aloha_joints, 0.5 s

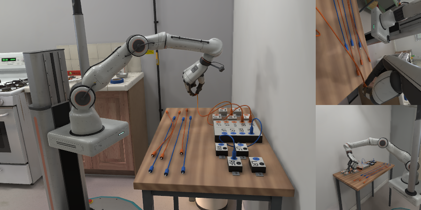R joints -45 46 55 -21 129 124, 423 526 969, -17 51 -84, -72 -64 -24, 0, tips 21 53 175, 23 80 177, 10 64 89, -14 61 79, -31 60 72. Torso joints 468. Base. Camera 1008 -888 1347, -49 83 -28, 87 50 -6
[-0.787, 0.804, 0.963, -0.363, 2.252, 2.166, 0.00, 0.021, 0.053, 0.175, 0.023, 0.080, 0.177, 0.010, 0.064, 0.089, -0.014, 0.061, 0.079, -0.031, 0.060, 0.072, 0.468, 0.000, 0.000, 0.000]

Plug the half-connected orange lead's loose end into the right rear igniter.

[-0.886, 0.875, 0.698, -0.840, 2.464, 1.951, 0.00, 0.022, 0.064, 0.172, 0.025, 0.068, 0.173, 0.010, 0.064, 0.089, -0.014, 0.062, 0.079, -0.031, 0.060, 0.072, 0.468, 0.000, 0.000, 0.000]
